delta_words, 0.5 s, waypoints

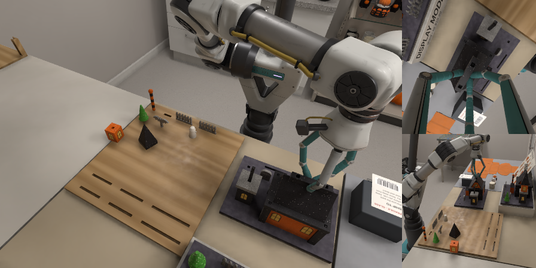R 259 465 287, -1 100 -3, 45 4 89, 11, tips 0 -20 199, 7 5 198, -5 5 198. Base. Camera 651, 1 74 68, 100 -1 0

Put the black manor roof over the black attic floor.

R down 1 tipaway 0 open 21t500493500i512505501m487506501
